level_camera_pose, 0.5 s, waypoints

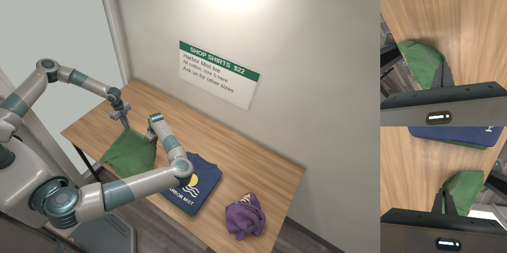R -179 1137 769, -15 98 9, -57 -1 -82, 7. L -364 1136 898, 14 99 -10, 57 1 82, 4. Base. Camera 1319, 3 78 63, 100 -4 0
R455784442485598509443499418007 L409784475514599490557501582004 B500500500

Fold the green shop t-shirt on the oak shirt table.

R463796454486598510443500418005 L417796486514599490557500582000
